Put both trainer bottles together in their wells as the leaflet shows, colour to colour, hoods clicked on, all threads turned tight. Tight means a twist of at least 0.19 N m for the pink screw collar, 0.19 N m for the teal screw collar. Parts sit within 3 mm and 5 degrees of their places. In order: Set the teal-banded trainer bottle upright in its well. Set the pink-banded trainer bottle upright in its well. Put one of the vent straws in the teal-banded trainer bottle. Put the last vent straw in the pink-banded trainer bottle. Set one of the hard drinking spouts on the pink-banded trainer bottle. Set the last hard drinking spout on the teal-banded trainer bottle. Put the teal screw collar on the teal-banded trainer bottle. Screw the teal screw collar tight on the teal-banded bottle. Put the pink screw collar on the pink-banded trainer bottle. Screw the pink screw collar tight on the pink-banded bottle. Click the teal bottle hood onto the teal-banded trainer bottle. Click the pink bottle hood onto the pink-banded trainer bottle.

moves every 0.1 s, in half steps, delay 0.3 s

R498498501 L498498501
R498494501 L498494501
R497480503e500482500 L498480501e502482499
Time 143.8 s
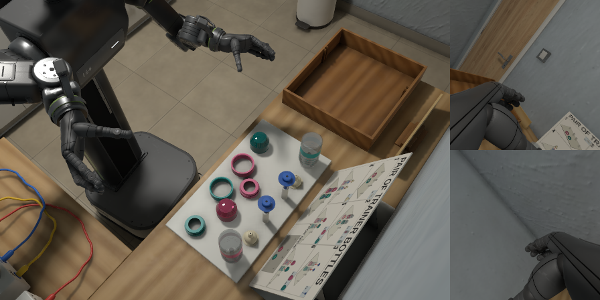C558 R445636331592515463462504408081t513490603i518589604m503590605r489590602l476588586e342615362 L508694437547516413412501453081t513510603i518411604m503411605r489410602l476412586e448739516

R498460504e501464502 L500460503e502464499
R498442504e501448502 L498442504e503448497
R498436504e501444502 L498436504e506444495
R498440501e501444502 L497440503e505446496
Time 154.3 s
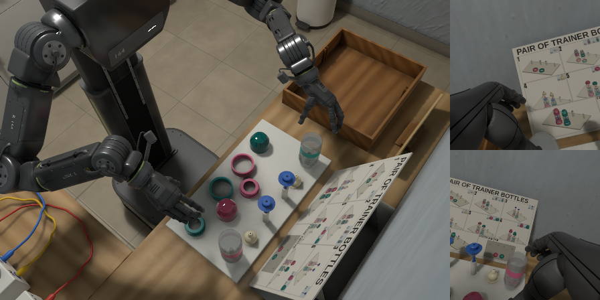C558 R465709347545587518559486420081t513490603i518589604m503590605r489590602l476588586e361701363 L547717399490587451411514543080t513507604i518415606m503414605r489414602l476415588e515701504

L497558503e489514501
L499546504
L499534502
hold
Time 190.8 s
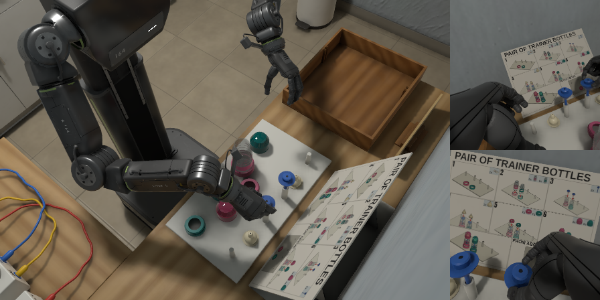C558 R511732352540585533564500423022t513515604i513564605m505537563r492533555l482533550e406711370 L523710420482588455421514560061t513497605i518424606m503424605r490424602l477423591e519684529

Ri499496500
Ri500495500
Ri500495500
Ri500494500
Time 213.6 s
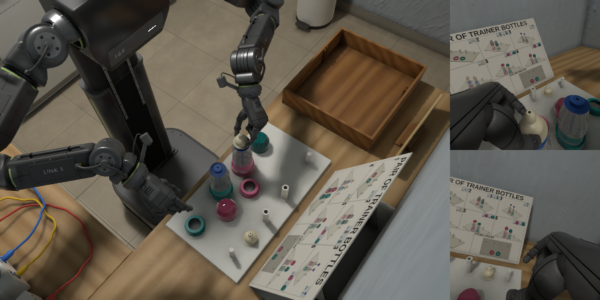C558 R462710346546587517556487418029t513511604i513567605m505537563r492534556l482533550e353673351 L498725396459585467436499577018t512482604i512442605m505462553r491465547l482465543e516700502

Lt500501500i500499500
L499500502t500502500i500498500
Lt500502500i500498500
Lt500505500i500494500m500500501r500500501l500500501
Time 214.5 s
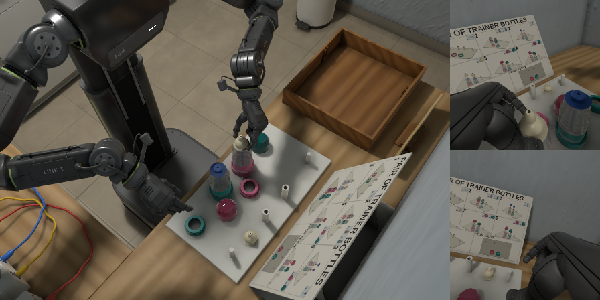C558 R462710346546587517556487418029t513511604i513567605m505537563r492534556l482533550e353673351 L498727396459585467436499577029t512490605i512433605m505463557r491466550l482467545e516701503

R503502503500498500500t500497500i500503500 L500496503l501500501
R518516500502492501500 L502476504m500500501l501500501
R539534494503484503500 L505454507500500497500r500500502l500500501
R564552489506476502500 L517438520498496496500l500500501
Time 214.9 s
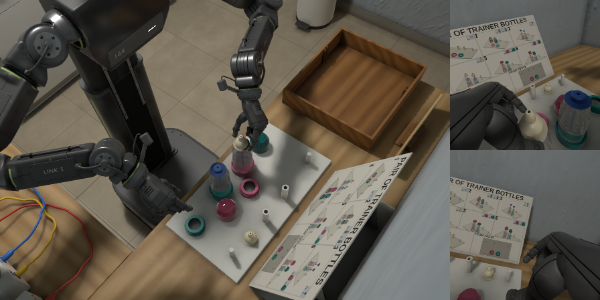C558 R462710346546587517556487418029t513511604i512568605m505537563r492534556l482533550e353673351 L498727396459585467436499577031t512491605i512432605m505464562r491466553l482467547e516701503

R582566484507470504500 L533436536498492493500r500500502l500500501
R594576483507464504500e595548487 L556444558497484492500l501500501e520458557
R598580484507462504500 L574456574495480488500l501500501e515454578
R599580482507462504500 L585468586495476485500l500500501e507452596
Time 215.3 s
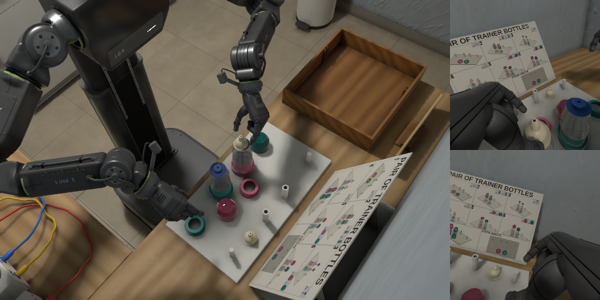C558 R473720344540587527568491427033t513508604i512570605m505537563r492534556l482533550e362680350 L502717399463586465433502575031t512491605i512432605m505464562r491466555l482467549e518697504

R599580482509464505500 L585474588495476485500l500500501
R592578481507466504500 L577478579495478488500
R582576484506470502500 L565484566496484489500
R562568490504478501500 L540490542497490492500
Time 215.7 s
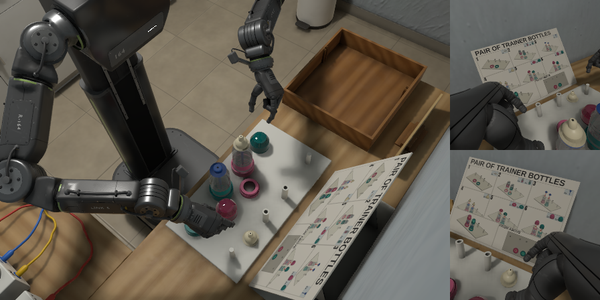C558 R490734341530587540583497444033t513508604i512570605m505537563r492534556l482533550e381686348 L516711413475587458424510565031t512491605i512432605m505464562r491466555l482467550e520689519

R542556494502484501500
R521534497
R507516498
hold
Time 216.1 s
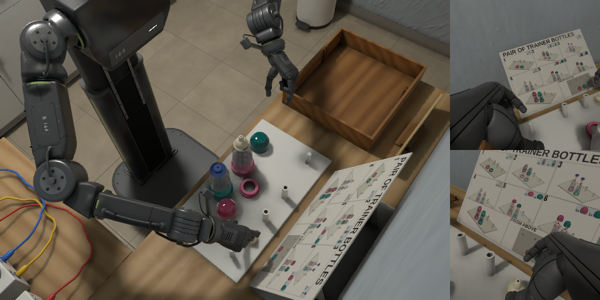C558 R500744340523586546589500455033t513508604i512570605m505537563r492534556l482533550e399692352 L523710420481587455421514560031t512491605i512432605m505464562r491466555l482467550e519684529

hold
hold
hold
hold
R497498500
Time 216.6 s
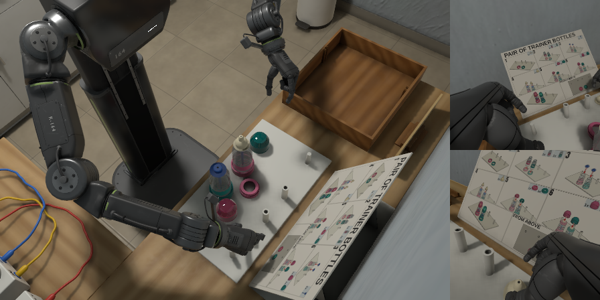C558 R501746339523586546590500456033t513508604i512570605m505537563r492534556l482533550e401693354 L523710420482587455421514560031t512491605i512432605m505464562r491466555l482467550e519684529

L498500499
hold
R497498500
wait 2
R499514502
R499532502
R499550502
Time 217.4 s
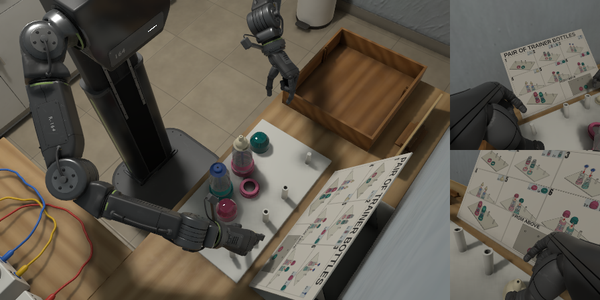C558 R501746339523586546590500456033t513508604i512570605m505537563r492534556l482533550e401693353 L523710419482587455421514560031t512491605i512432605m505464562r491466555l482467550e519684529

R499556502
R497552503
R497540503500500500500
R496522502
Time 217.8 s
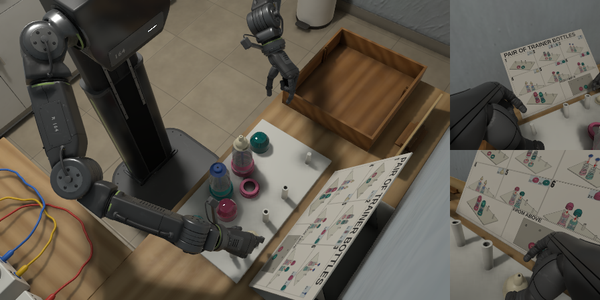C558 R501753339523586546590500456033t513508604i512570605m505537563r492534556l482533550e404696356 L523710419482587455421514560031t512491605i512432605m505464562r491466555l482467550e519684529

hold
hold
Rt500504500i500497500
Rt500506500i500495500
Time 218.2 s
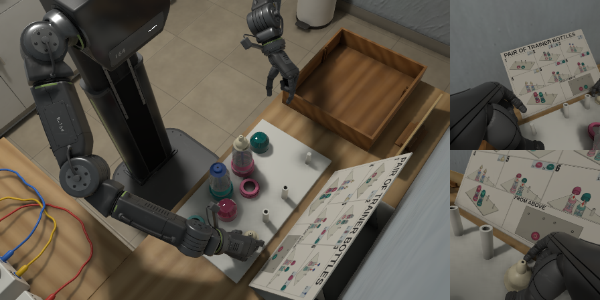C558 R501759339523586546590500456033t513508604i512570605m505537563r492534556l482533550e406699358 L523710419482587455421514560031t512491605i512432605m505464562r491466555l482467550e519684529

R499498502i500495500
Rt500505500i500495500
Rt500504500i500495500
Rt500504500i500495500
Rt500504500i500495500
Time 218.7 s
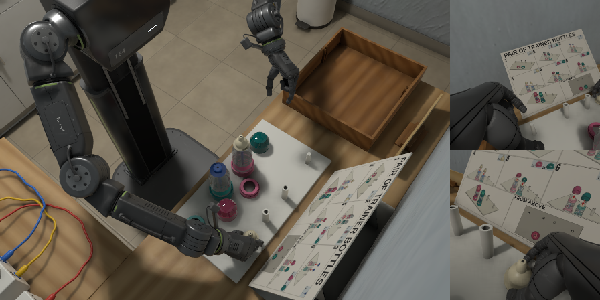C558 R501759339523586546590500456025t513513604i513566605m505537563r492534556l482533550e406699358 L523710419482587455421514560031t512491605i512432605m505464562r491466555l482467550e519684529

Rt500504500i500495500
Rt500501500i500499500
Rt500505499i501494499m500500499r500500499
Rt501511498i502489498m500500497r500500497l500500498
